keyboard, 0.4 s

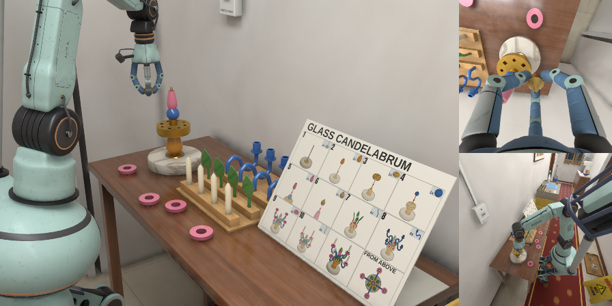R -259 420 1559, 0 100 0, -20 0 98, 20, tips 0 -17 146, 15 9 146, -17 10 146. Base. Camera 669, 0 38 93, 100 1 0

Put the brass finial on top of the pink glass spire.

> d25 r51 s7 q23 x15
